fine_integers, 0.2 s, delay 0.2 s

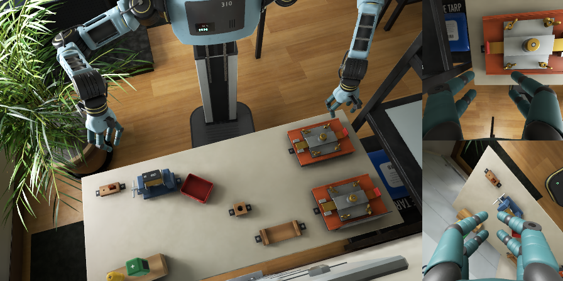R 491 -394 330, 31 -12 -94, -75 58 -32, 14, tips 19 -15 131, 19 15 131, -19 15 131, -19 -15 131. L 368 450 134, 11 10 -99, 9 -99 -8, 59, tips 19 38 131, 19 -38 131, -19 -37 131, -19 38 131. Base. Camera 925 -53 1138, -44 -2 -90, 11 99 -7
49130,-39355,32997,-13018,25873,-3685,1379,1900,-1485,13110,1857,1514,13126,-1857,1500,13097,-1857,-1498,13101,36768,45007,13380,-30431,-1376,-1752,5937,1866,3800,13100,1857,-3757,13091,-1857,-3730,13111,-1857,3752,13116,0,0,0

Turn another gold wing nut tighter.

49127,-39365,33002,-13014,25874,-3671,1404,1900,-1470,13107,1857,1593,13094,-1857,1491,13102,-1857,-1529,13066,34767,48043,18152,-29505,-1338,-3209,5981,1878,3792,13093,1857,-3793,13080,-1857,-3770,13087,-1857,3815,13114,-17,-11,3
